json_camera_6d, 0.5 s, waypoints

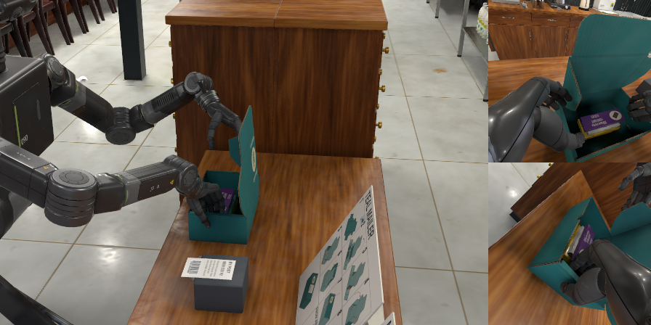R -95 153 1701, 31 87 38, 12 -43 90, 3, tips 14 34 124, 19 53 125, 5 53 124, -12 53 121, -28 51 110. L -57 -50 1869, -11 94 -31, -99 -6 15, 58, tips 15 -11 124, 20 -85 125, 4 -83 125, -13 -83 122, -27 -85 109. Base. Camera 929, 0 -90 -43
{"right": {"position": [-0.095, 0.153, 1.701], "rotation": [-0.942, 0.237, 0.238, 0.119, -0.428, 0.896], "gripper": 0.003, "thumb": [0.014, 0.034, 0.124], "index": [0.019, 0.053, 0.125], "middle": [0.005, 0.053, 0.124], "ring": [-0.012, 0.053, 0.121], "little": [-0.028, 0.051, 0.110]}, "left": {"position": [-0.057, -0.050, 1.869], "rotation": [-0.126, -0.323, -0.938, -0.986, -0.063, 0.154], "gripper": 0.058, "thumb": [0.015, -0.011, 0.124], "index": [0.020, -0.085, 0.125], "middle": [0.004, -0.083, 0.125], "ring": [-0.013, -0.083, 0.122], "little": [-0.027, -0.085, 0.109]}, "base": [0.000, 0.000, 0.000]}

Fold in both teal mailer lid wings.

{"right": {"position": [-0.096, 0.160, 1.703], "rotation": [-0.943, 0.230, 0.239, 0.124, -0.426, 0.896], "gripper": 0.000, "thumb": [0.020, 0.069, 0.107], "index": [0.020, 0.035, 0.116], "middle": [0.005, 0.045, 0.121], "ring": [-0.012, 0.051, 0.120], "little": [-0.026, 0.049, 0.109]}, "left": {"position": [-0.079, -0.074, 1.881], "rotation": [-0.143, -0.177, -0.974, -0.990, 0.013, 0.143], "gripper": 0.050, "thumb": [0.015, -0.014, 0.124], "index": [0.021, -0.079, 0.125], "middle": [0.004, -0.079, 0.125], "ring": [-0.013, -0.080, 0.122], "little": [-0.027, -0.082, 0.109]}, "base": [0.000, 0.000, 0.000]}
